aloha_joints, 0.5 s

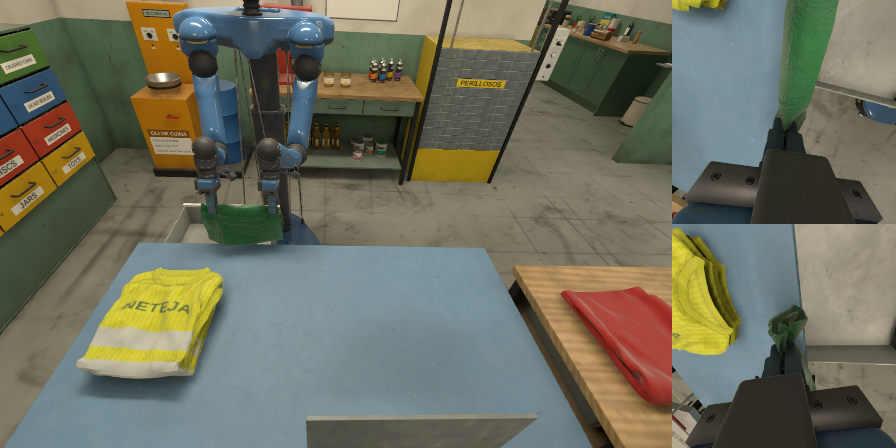R joints -12 27 101 -4 -112 100, 602 -117 970, 27 0 -96, -96 0 -27, 9. L joints -15 27 100 -5 -112 -78, 597 97 968, 27 0 -96, -96 0 -27, 7. Torso joints 666. Base. Camera 1523 262 1690, -76 6 -65, 4 100 5
[-0.256, 0.463, 1.753, -0.079, -1.947, -1.354, 0.08, -0.211, 0.466, 1.756, -0.062, -1.950, 1.750, 0.09, 0.666, 0.000, 0.000, 0.000]

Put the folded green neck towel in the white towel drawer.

[-0.253, 0.461, 1.755, -0.077, -1.944, -1.356, 0.05, -0.215, 0.466, 1.756, -0.066, -1.948, 1.752, 0.05, 0.666, -0.022, -0.095, 0.000]
